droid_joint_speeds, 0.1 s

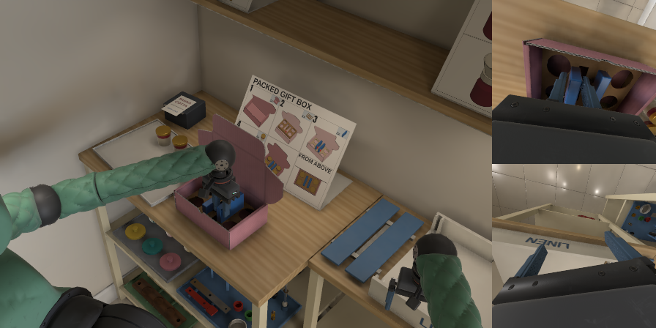R joints -2 81 -7 106 79 -84 16, 598 -673 136, 0 0 -100, 0 100 0, 110. L joints 55 12 -62 85 52 -103 36, 797 -95 82, 0 0 -100, 40 92 0, 28. Torso joints 812. Base. Camera -239 -563 1225, 71 27 -65, 36 -93 0

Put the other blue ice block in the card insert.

[0.00, 0.00, 0.00, 0.00, 0.00, 0.00, 0.00, 0.00, 0.00, 0.00, 0.00, 0.00, 0.00, 0.00, 0.00, 1.00, 0.000, 0.000, 0.000, 0.00]
